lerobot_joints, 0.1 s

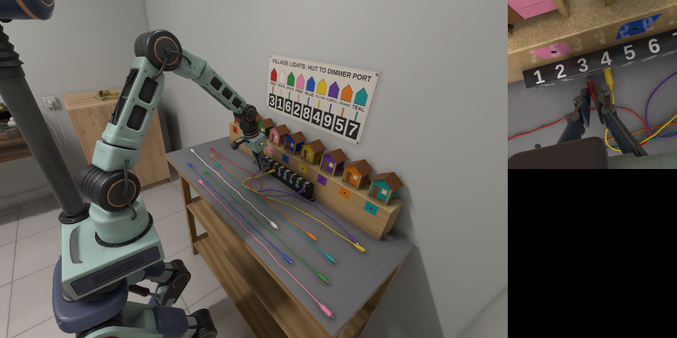R joints -24 31 -14 103 7 28 4, 600 108 51, 33 1 -94, 6 -100 1, 11. Torso joints 281. Base. Camera 51 -600 598, 49 69 -53, 82 -57 2
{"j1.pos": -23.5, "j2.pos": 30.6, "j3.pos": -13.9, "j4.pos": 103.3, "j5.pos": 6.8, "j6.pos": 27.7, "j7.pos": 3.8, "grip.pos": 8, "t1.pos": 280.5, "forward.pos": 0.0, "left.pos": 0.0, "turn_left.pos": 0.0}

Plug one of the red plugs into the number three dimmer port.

{"j1.pos": -22.8, "j2.pos": 31.9, "j3.pos": -13.6, "j4.pos": 101.0, "j5.pos": 7.0, "j6.pos": 28.6, "j7.pos": 3.4, "grip.pos": 0, "t1.pos": 280.6, "forward.pos": -0.1, "left.pos": 0.0, "turn_left.pos": 0.0}
